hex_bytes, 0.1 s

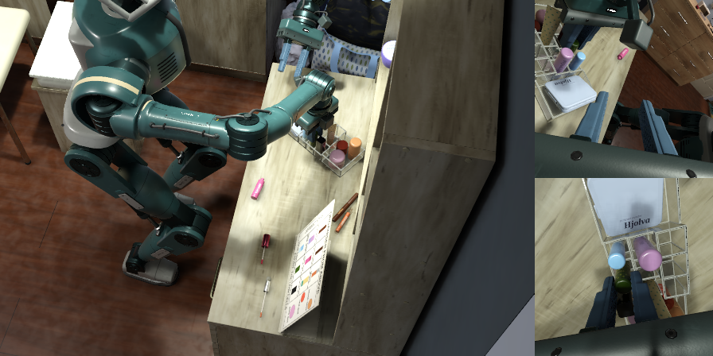R 138 1653 1128, 1 100 0, 72 -1 69, 18. L 72 1558 1264, -28 50 -82, -88 -48 1, 37. Base. Camera 1722, 1 86 52, 100 -1 0

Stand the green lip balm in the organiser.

80180181C800800800FFF800800800800800800A8C800800800
